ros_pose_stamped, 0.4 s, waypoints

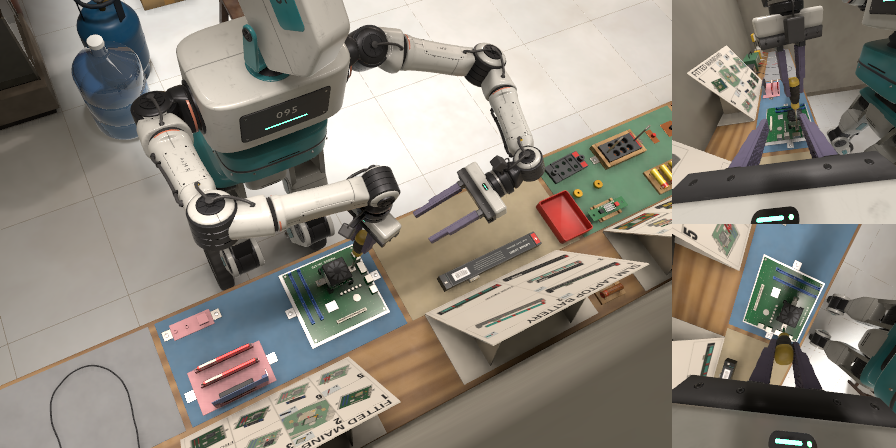R 411 63 203, 0 0 -100, -97 -23 0, 28. L 447 209 225, -1 -90 -43, -100 1 -1, 58. Base. Camera 770 -302 1335, -34 27 -90, 46 89 9
right_pose: {position: {x: 0.4113, y: 0.0627, z: 0.2031}, orientation: {x: -0.786, y: 0.618, z: 0.002, w: 0.000}}
right_gripper: {position: 0.0282}
left_pose: {position: {x: 0.4469, y: 0.2088, z: 0.2255}, orientation: {x: 0.595, y: -0.603, z: 0.376, w: 0.377}}
left_gripper: {position: 0.0580}
base: {forward: 0.0000, left: 0.0000, turn_left: 0.000}

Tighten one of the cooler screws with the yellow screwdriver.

right_pose: {position: {x: 0.4106, y: 0.0627, z: 0.2084}, orientation: {x: -0.891, y: 0.454, z: 0.004, w: -0.002}}
right_gripper: {position: 0.0003}
left_pose: {position: {x: 0.4474, y: 0.2089, z: 0.2252}, orientation: {x: 0.595, y: -0.603, z: 0.376, w: 0.377}}
